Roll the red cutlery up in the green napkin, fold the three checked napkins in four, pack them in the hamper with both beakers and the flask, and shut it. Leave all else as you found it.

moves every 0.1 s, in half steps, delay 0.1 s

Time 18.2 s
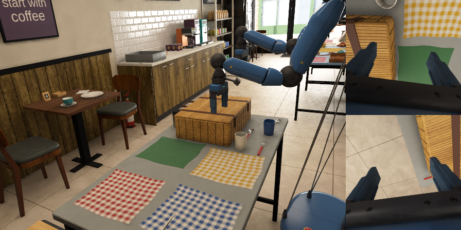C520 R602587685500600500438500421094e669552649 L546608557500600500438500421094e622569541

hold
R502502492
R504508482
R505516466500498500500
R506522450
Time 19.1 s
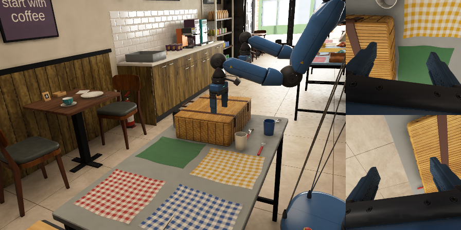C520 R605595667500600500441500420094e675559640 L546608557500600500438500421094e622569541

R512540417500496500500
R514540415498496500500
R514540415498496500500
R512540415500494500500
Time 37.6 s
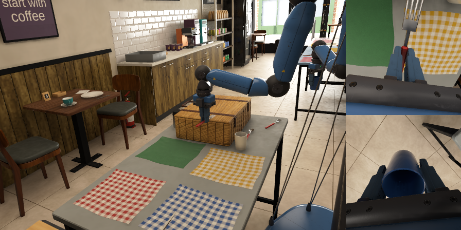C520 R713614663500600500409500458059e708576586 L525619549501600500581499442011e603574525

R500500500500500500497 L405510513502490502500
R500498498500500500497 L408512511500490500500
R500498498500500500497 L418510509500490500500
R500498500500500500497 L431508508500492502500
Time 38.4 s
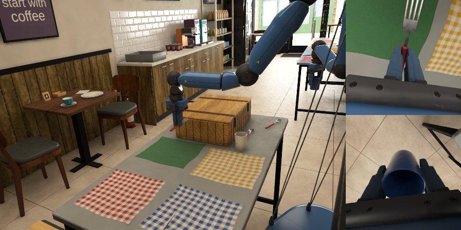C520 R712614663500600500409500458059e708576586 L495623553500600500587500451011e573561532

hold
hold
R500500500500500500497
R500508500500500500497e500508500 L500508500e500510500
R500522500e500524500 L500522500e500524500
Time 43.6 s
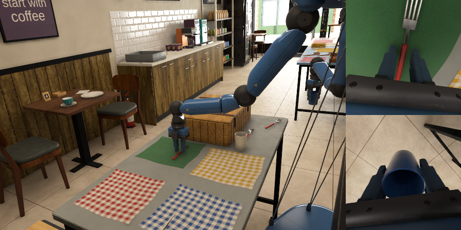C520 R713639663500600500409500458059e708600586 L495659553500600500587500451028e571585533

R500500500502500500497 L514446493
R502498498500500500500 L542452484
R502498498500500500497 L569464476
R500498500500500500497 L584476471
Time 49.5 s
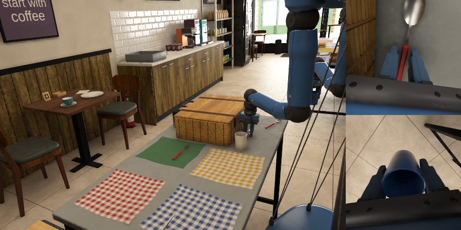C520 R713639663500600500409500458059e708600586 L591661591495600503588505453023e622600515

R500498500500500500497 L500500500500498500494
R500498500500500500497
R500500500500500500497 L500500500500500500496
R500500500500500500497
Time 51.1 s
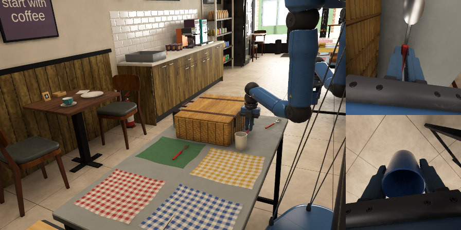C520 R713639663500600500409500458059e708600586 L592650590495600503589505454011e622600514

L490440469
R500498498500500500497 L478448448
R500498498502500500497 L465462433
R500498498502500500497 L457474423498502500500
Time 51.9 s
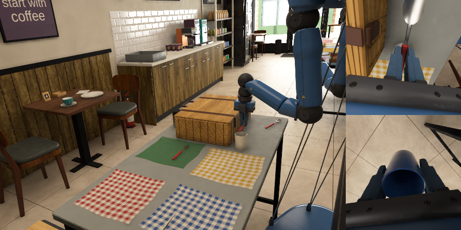C520 R713639663500600501409500458059e708600586 L577635565498600502588503452011e630599508

L443502422
R498498500500500500497 L445502421496500499500
R498498498500500500497 L443504422
R500498498500500500497 L438508428498500500500
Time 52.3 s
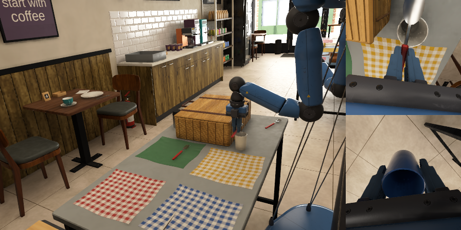C520 R713639663500600501409500458059e708600586 L565635548500600501587500452011e633599512

R500500500500500500497 L432510433
L427514438
L420516454
R500498500500500500497 L414518474
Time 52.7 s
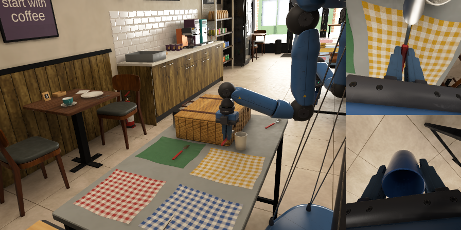C520 R713639663500600501409500458059e708600586 L550637534501600501587500452011e627600518

R500498500500500500497 L410518499
R500498500500500500497 L410516522
R500500500500500500497 L413516535
R500500500500500500497 L416516539
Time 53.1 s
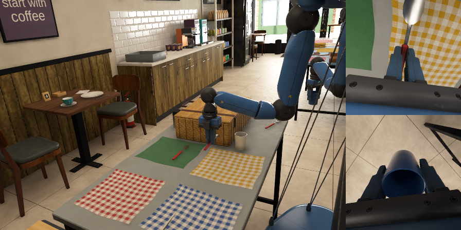C520 R713639663500600501409500458059e708600586 L528642537501600500587500451011e605599523

L416516541
R500498500500500500497 L416514541
R500498500500500500497 L418514540
R500500500500500500497 L418516540
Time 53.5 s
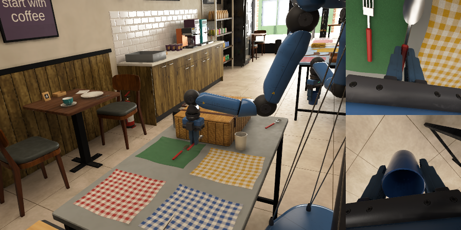C520 R713639663500600501409500458059e708600586 L511645545501600500587499451011e591595526

R500500500500500500497 L416516541
L420516540
L436526531
R502498498500500500497 L455536521
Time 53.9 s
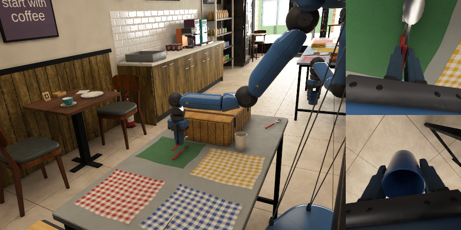C520 R712639663500600500409500458059e708600586 L494649553501600500587499451011e573586532

R502498498500500500497 L477540512
L493538503
R500500500500500500497 L500532500
R500500500500500500497 L500524500
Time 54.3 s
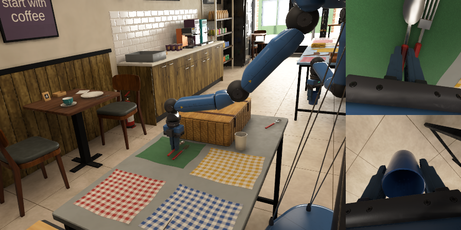C520 R713639663500600500409500458059e708600586 L489658556500600500587500451011e564579535

R500498500500500500497 L502514500
R500498500500500500497
R500500500500500500497
L500498498
hold
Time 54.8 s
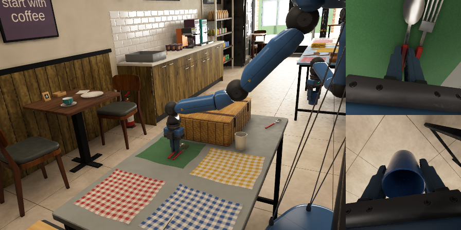C520 R713639663500600500409500458059e708600586 L489660556500600500587500451011e563579535

R500498498500500500497
R500498498500500500497 L500500500500500500510
R500498500500500500497 L500500500500500500507
R500500500500500500497
R500500500500500500497
R500498500500500500497
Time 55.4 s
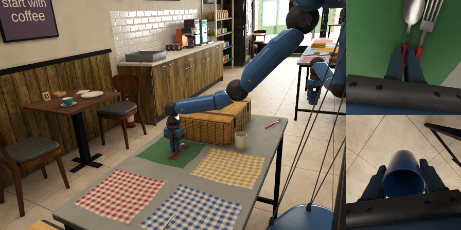C520 R713639663500600500409500458059e708600586 L489661556500600500587500451015e563579535

R500498500500500500497
R500498500500500500497
R500500500500500500497
R502500500500500500497
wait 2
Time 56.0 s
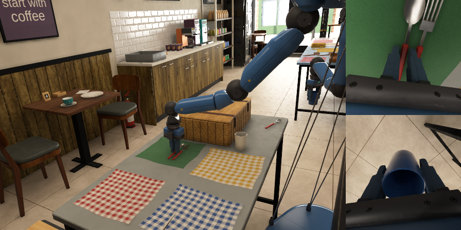C520 R713639663500600500409500458059e708600586 L489660556500600500587500451018e563579535

R500498500500500500497 L500486500
R500498500500500500497 L502470498
R500498498500500500497 L509454496
R500500498500500500497 L521444490
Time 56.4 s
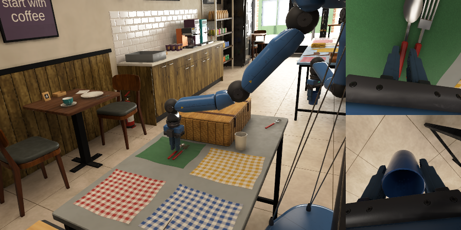C520 R713639663500600500409500458059e708600586 L490656555500600500587500451018e565580535

R500500500500500500497 L548454477
L573470464500500500503
R500498500500500500497 L586478459
R500498498500500500497 L590482460500500498504
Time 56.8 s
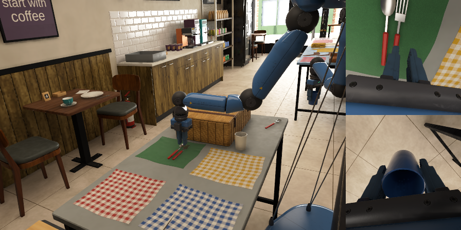C520 R712639663500600500409500458059e708600586 L504646549499600501587501451018e582591529

R500498498500500500497 L590484460
R500500500500500500497 L589484457498500500504
R500500500500500500497 L589484457
L590484460
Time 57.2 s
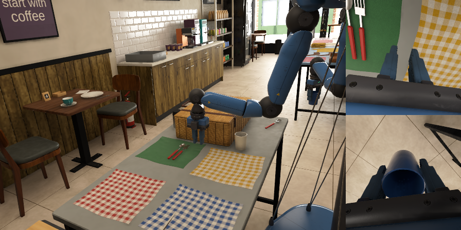C520 R713639663500600500409500458059e708600586 L521643541499600500587501451024e596597525

R502498500500500500497 L592484462500500498500
R500498500500500500497 L591484466
R500500500500500500497 L593484487
R500500500500500500497 L592484511498500498503
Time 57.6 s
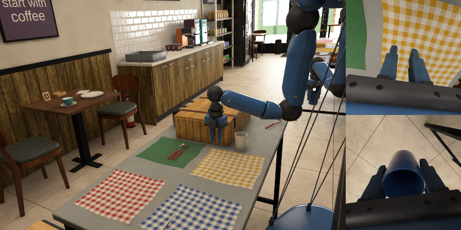C520 R713639663500600500409500458059e708600586 L541639533499600501587501451024e616600520

L584484538
R500498500500500500497 L576486557
R500498500500500500497 L569490568
R500500500500500500497 L564494573502500500503
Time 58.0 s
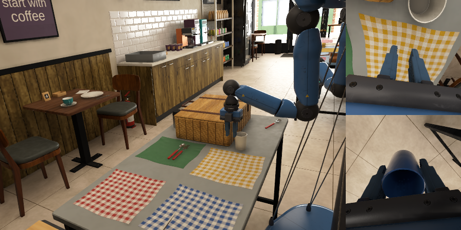C520 R713639663500600500409500458059e708600586 L560636543500600500587500451027e630600516

R500500500500500500497 L559496578
L558498582
R500498500500500502497 L561502580500502498500
R500498500500500502497 L563504577500504498500
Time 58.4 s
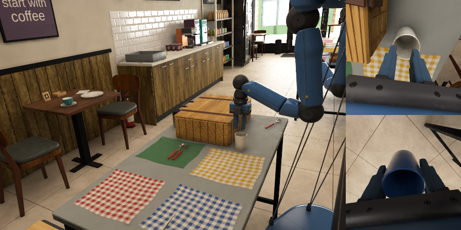C520 R713639663500600500409500458059e708600586 L573635559499600500587501451027e632599510

R500498500500500500497 L566504573502506498500
R498500500500500500497 L569502572502506498500
R498500498 L571504572502506498500
R500498498500500500497 L571508572500508498500
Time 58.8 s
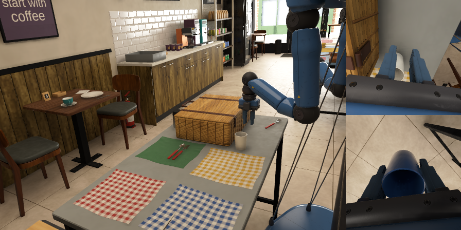C520 R713639663500600500409500458059e708600586 L588635575499600500585500447027e627599508

R500498500500500500497 L568510574500512498500
L568510576502512498503
L568512576502512498500
R500500500500500500497 L568512574500512500504
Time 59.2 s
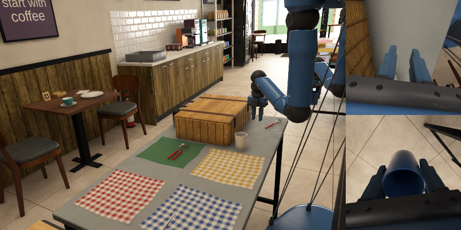C520 R712639663500600500409500458059e708600586 L603638591500600500580500440027e622600514

L568512574500512500500
L568510576502512498503
R500498500500500500497 L570510576502512498500
R500498500500500500497 L568512574500512498500
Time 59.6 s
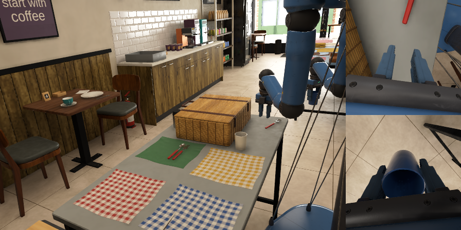C520 R712639663500600500409500458059e708600586 L620640608499600500574501432032e620600530

R502498500500500500497 L568512574500514498500
R502500500500500500497 L565514571500512498500
R500500500 L548528553502508500500
L530542533502504500500
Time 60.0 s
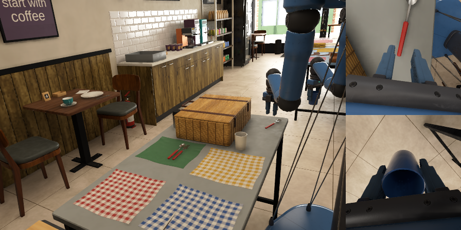C520 R713639663500600500409500458059e708600586 L633644622500600500568500427032e623597542

R498498498500500500497 L515540515
R498498498500500500497 L505528505
R500498498500500500497 L500516500
hold
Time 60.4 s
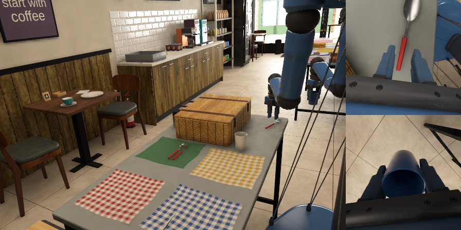C520 R713639663500600500409500458059e708600586 L636651625500600500567500426032e624596546

R500500500500500500497
R500500500500500500497
R500498500500500500497 L500500500
R500498500500500500497 L500510500
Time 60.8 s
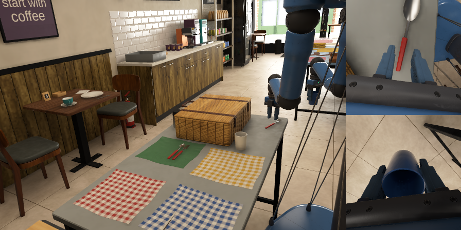C520 R713639663500600500409500458059e708600586 L636652625500600500567501426032e624596545

R500498500500500500497 L500520500
R500500500500500500497 L500530500
R500500500500500500497 L500536500
L500532500
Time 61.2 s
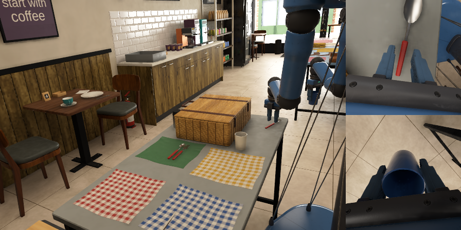C520 R713639663500600500409500458059e708600586 L636657625500600500567500426032e624596545

R500498498500500500497 L500522500
R500498498500500500497 L500510500
R500498500500500500497
hold
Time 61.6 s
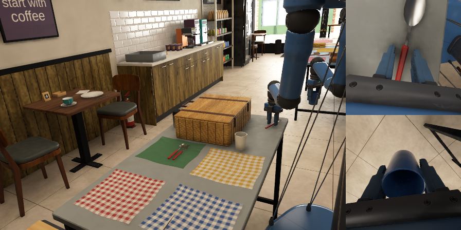C520 R713639663500600500409500458059e708600586 L636661625500600500567501426032e624596546

R500500500500500500497
R500500500500500500497 L500500500500500500492
R500498500500500500497
R500498500502500500497
R500498500502500500497 L500498500500500500492
hold
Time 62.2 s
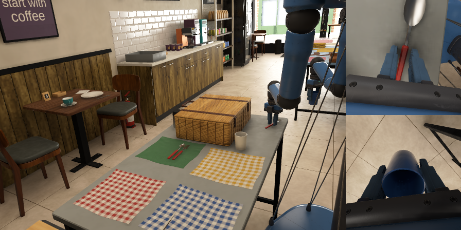C520 R713639663500600500409500458059e708600586 L636661625500600500567500426024e624596546

R500500498500500500497 L500500498500500500493
R500500498500500500497
L500500500500502500496
R500498500500500500497 L500500500
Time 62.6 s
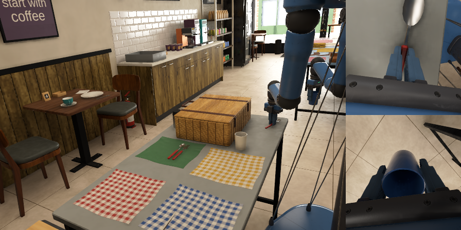C520 R713639663500600500409500458059e708600586 L636661625500600500567501426011e624596546

R500498500500500500497 L500500500500500500496
R500498500500500500497
R498498500500500500497
R498500500500500500497
R500500500500500500497
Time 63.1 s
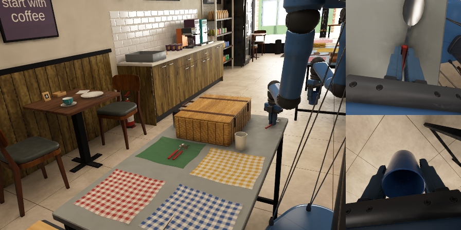C520 R713639663500600500409500458059e708600586 L636661625500600500567501426011e624596546

hold
L500498500
L498488498
R500498500500500500497 L497472497
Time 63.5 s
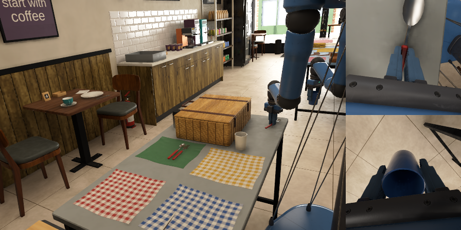C520 R713639663500600500409500458059e708600586 L636661625500600500567501426011e624596546

R500498500500500500497 L493456492
R500498500500500500497 L489444485500498500500
R500498498500500500497 L472448468500494500500
R500500498500500500497 L452460447498492500500
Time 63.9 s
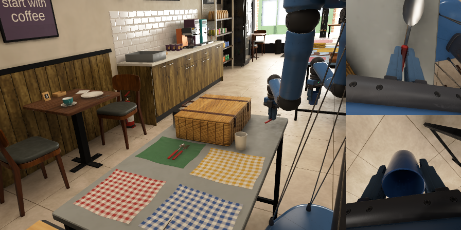C520 R713639663500600500409500458059e708600586 L634650622500600501568501426011e623597543

R498500500500500500497 L442472435498490500500
R498498500 L437478429500490500500
R500498500500500498497 L435478429500490500500
R500498498500500498497 L437478429498488502500
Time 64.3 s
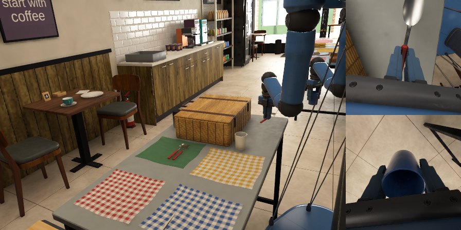C520 R713639663500600500409500458059e708600586 L621644608501600501573500432011e620600531

L437480429498488502500
R502500500500500502497 L437480429500490500500
R502500500500500502497 L437480429500490500500
R500498500 L437482429500488502500
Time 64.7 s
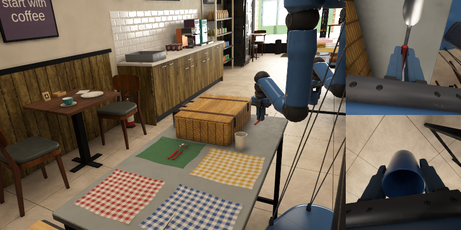C520 R713639663500600500409500458059e708600586 L607639592501600501578500438011e620600517

R498498500500500498497 L433484429498488502500
R500498500500500498497 L431486432498490502500
L430490434500490502500
L428494436500492502500
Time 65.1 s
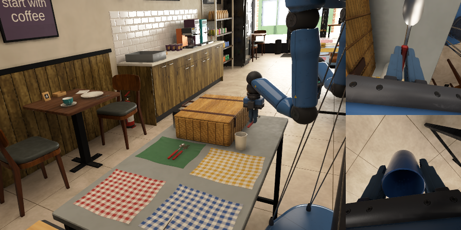C520 R713639663500600500409500458059e708600586 L592636577501600501583500445011e625599509

L426496435498492502500
R500500500500500500497 L428498436498492502500
R500500500500500500497 L431500432500494502500
R500498500500500500497 L434500427500496502500
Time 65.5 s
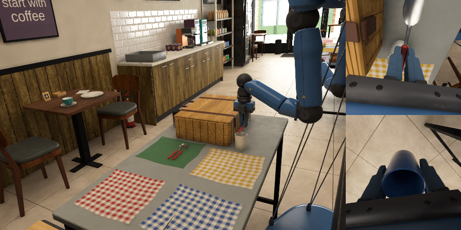C520 R713639663500600500409500458059e708600586 L576635563501600501587500450011e631599509

R500498500500500500497 L438500424
R500500500500500500497 L441502422
R500500500500500500497 L438506424
L433510429
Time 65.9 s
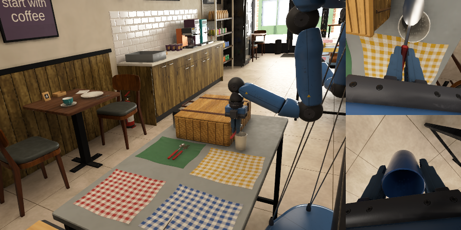C520 R713639663500600500409500458059e708600586 L563635546500600501587500451011e633599513

R498498500500500500497 L426512435
R498498500500500500497 L420514442
R500498498500500500497 L414516463
R500500498500500500497 L406518488
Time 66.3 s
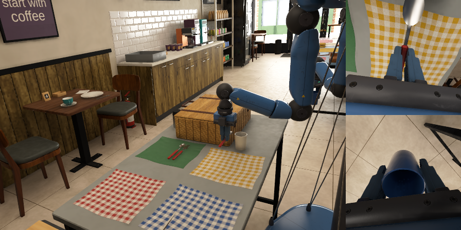C520 R713639663500600500409500458059e708600586 L545638533500600501587500451011e621600520

R500500500 L405516513
R500500502500500500497 L409516532
R500498500500500500497 L414516541
R500498500500500500497 L416514541
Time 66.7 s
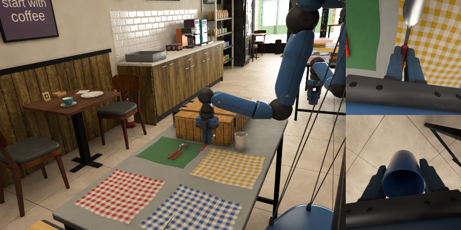C520 R713639663500600500409500458059e708600586 L527642537500600500587500451011e606599522

R500500500500500500497 L413514543
R500500500500500500497 L413514543
L414514541
L416516539
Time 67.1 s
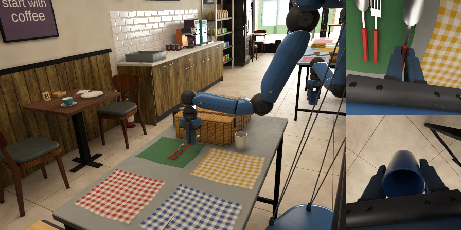C520 R713639663500600500409500458059e708600586 L505646547500600500587500451011e583592529

R500498500500500500497 L425522535
R500498500500500500497 L440528530
R502500498500500500497 L465534519
R502500498500500500497 L486538507
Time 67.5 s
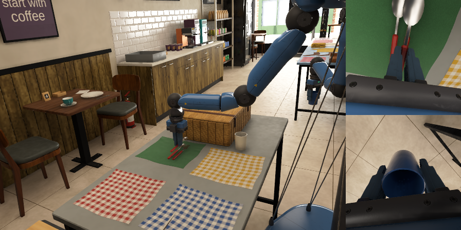C520 R712639663500600500409500458059e708600586 L493651554500600500587500451011e571585533

L498534500
R500498500 L500524498
R500498500500500500497 L500514500
R500498500500500500497
